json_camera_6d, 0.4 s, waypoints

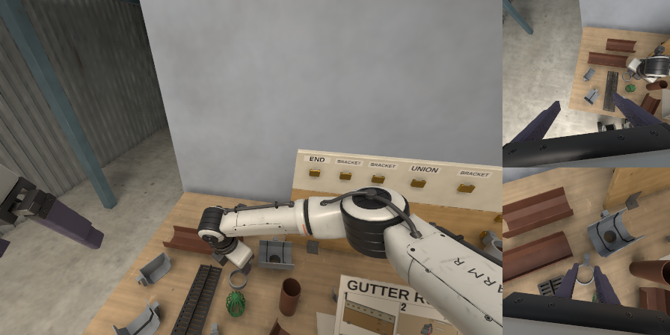R -31 299 624, 19 68 71, 76 36 -54, 37. L -313 115 309, -4 60 80, 99 -6 9, 128. Base. Camera 657, 0 -84 -54
{"right": {"position": [-0.031, 0.299, 0.624], "rotation": [0.623, -0.641, 0.449, 0.759, 0.357, -0.544], "gripper": 0.037}, "left": {"position": [-0.313, 0.115, 0.309], "rotation": [-0.102, -0.795, 0.598, 0.994, -0.060, 0.089], "gripper": 0.128}, "base": [0.000, 0.000, 0.000]}

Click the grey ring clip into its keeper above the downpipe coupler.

{"right": {"position": [-0.022, 0.321, 0.655], "rotation": [0.615, -0.644, 0.456, 0.767, 0.353, -0.535], "gripper": 0.037}, "left": {"position": [-0.313, 0.115, 0.310], "rotation": [-0.102, -0.795, 0.598, 0.994, -0.060, 0.089], "gripper": 0.128}, "base": [0.000, 0.000, 0.000]}
